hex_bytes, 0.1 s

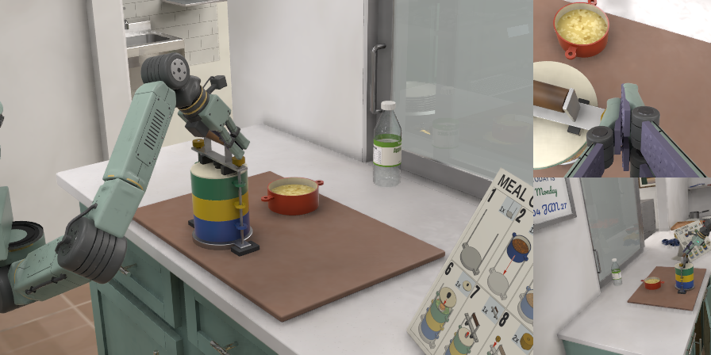R -76 538 1593, 51 76 41, 74 -14 -66, 0. Base. Camera 1819, -1 36 93, 100 3 0

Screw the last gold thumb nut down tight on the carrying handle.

7F47C47EB800800800FFD800800800
